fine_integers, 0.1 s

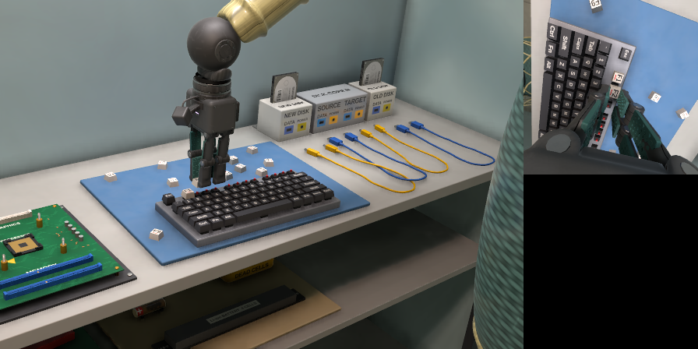R 680 90 68, 0 0 -100, 98 -19 0, 16. Base. Camera -138 889 616, 59 -68 -43, -73 -68 8
68050,8964,6798,-24270,-19943,95,1551,0,0,0

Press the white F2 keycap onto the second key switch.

68068,9003,6801,-24299,-19917,94,799,-1,0,0
